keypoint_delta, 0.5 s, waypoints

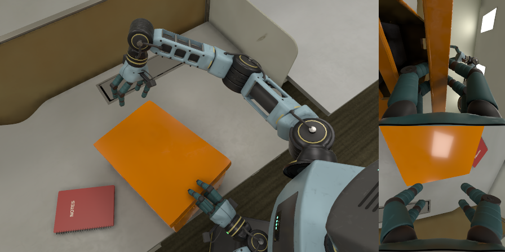R -196 698 494, -30 93 -22, -68 -37 -63, 70, tips 19 -43 131, 19 43 131, -19 43 131, -19 -43 131. L 15 764 202, -73 -6 68, 4 -100 -5, 0, tips 19 9 127, 19 -6 127, -19 -7 127, -19 8 127. Camera 995, 0 88 48, 100 0 0

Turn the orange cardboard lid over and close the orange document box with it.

R413555450572486562564548540t500500500i500500500m500500500r500500500 L500498500499504500500504500t501479487i499524484m499521489r500466470
